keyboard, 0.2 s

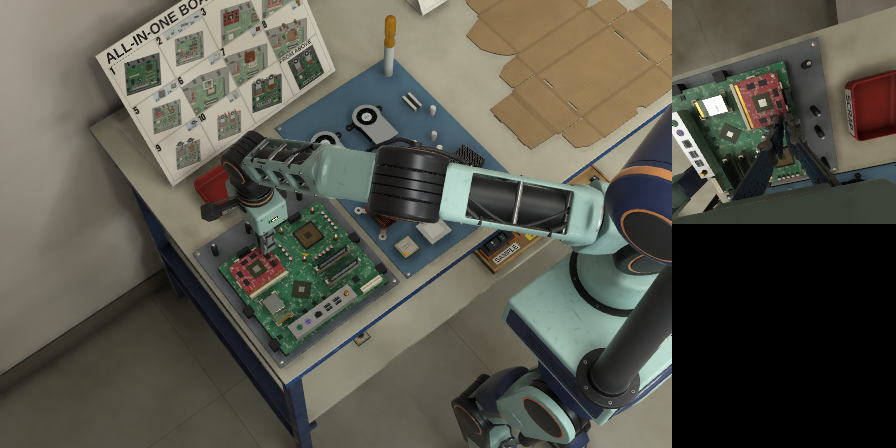R -155 1472 741, 0 100 -1, -61 1 80, 5. Base. Camera 1521, -2 88 47, 100 2 0

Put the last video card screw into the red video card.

> a1 f1 w3 x5
